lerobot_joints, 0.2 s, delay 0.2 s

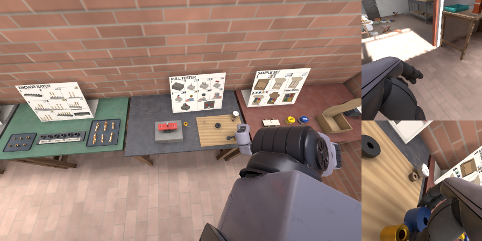R joints -54 31 90 -23 -59 99, -5 -572 861, -39 -15 -91, 35 -94 0, 42, tips 15 20 124, 23 77 125, 5 78 125, -13 69 122, -33 70 109. L joints -39 9 134 144 87 -52, 231 326 981, 50 12 -86, 35 -94 7, 96, tips 15 12 123, 26 -105 124, 5 -106 125, -16 -106 122, -40 -102 103. Torso joints 655. Base. Head -59 63. Camera 192 -54 1748, 23 -39 -89, -86 -51 0
{"right_j1.pos": -53.8, "right_j2.pos": 30.5, "right_j3.pos": 90.5, "right_j4.pos": -22.8, "right_j5.pos": -58.9, "right_j6.pos": 99.2, "right_grip.pos": 44, "right_thumb_x.pos": 15.1, "right_thumb_y.pos": 20.5, "right_thumb_z.pos": 124.3, "right_index_x.pos": 23.2, "right_index_y.pos": 77.1, "right_index_z.pos": 125.4, "right_middle_x.pos": 5.0, "right_middle_y.pos": 77.6, "right_middle_z.pos": 125.4, "right_ring_x.pos": -12.7, "right_ring_y.pos": 68.6, "right_ring_z.pos": 121.6, "right_little_x.pos": -32.9, "right_little_y.pos": 70.2, "right_little_z.pos": 109.2, "left_j1.pos": -38.8, "left_j2.pos": 9.0, "left_j3.pos": 134.1, "left_j4.pos": 144.5, "left_j5.pos": 86.7, "left_j6.pos": -52.4, "left_grip.pos": 100, "left_thumb_x.pos": 15.0, "left_thumb_y.pos": 12.0, "left_thumb_z.pos": 123.1, "left_index_x.pos": 25.9, "left_index_y.pos": -105.4, "left_index_z.pos": 124.4, "left_middle_x.pos": 5.0, "left_middle_y.pos": -106.2, "left_middle_z.pos": 125.3, "left_ring_x.pos": -16.1, "left_ring_y.pos": -106.4, "left_ring_z.pos": 121.7, "left_little_x.pos": -39.7, "left_little_y.pos": -102.0, "left_little_z.pos": 103.2, "t1.pos": 655.2, "forward.pos": 0.0, "left.pos": 0.0, "turn_left.pos": 0.0, "pan.pos": -59.1, "tilt.pos": 63.2}

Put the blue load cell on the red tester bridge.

{"right_j1.pos": -54.7, "right_j2.pos": 31.3, "right_j3.pos": 91.7, "right_j4.pos": -22.0, "right_j5.pos": -59.6, "right_j6.pos": 99.3, "right_grip.pos": 28, "right_thumb_x.pos": 18.9, "right_thumb_y.pos": 61.0, "right_thumb_z.pos": 108.1, "right_index_x.pos": 21.2, "right_index_y.pos": 51.7, "right_index_z.pos": 118.4, "right_middle_x.pos": 5.0, "right_middle_y.pos": 61.8, "right_middle_z.pos": 120.5, "right_ring_x.pos": -12.7, "right_ring_y.pos": 65.0, "right_ring_z.pos": 120.4, "right_little_x.pos": -32.5, "right_little_y.pos": 70.1, "right_little_z.pos": 109.1, "left_j1.pos": -38.9, "left_j2.pos": 8.9, "left_j3.pos": 134.0, "left_j4.pos": 144.4, "left_j5.pos": 86.6, "left_j6.pos": -52.5, "left_grip.pos": 100, "left_thumb_x.pos": 15.0, "left_thumb_y.pos": 11.9, "left_thumb_z.pos": 123.1, "left_index_x.pos": 25.9, "left_index_y.pos": -105.4, "left_index_z.pos": 124.4, "left_middle_x.pos": 5.0, "left_middle_y.pos": -106.2, "left_middle_z.pos": 125.3, "left_ring_x.pos": -16.1, "left_ring_y.pos": -106.4, "left_ring_z.pos": 121.6, "left_little_x.pos": -39.7, "left_little_y.pos": -102.0, "left_little_z.pos": 103.2, "t1.pos": 655.4, "forward.pos": -0.1, "left.pos": 0.0, "turn_left.pos": 0.0, "pan.pos": -59.0, "tilt.pos": 63.2}
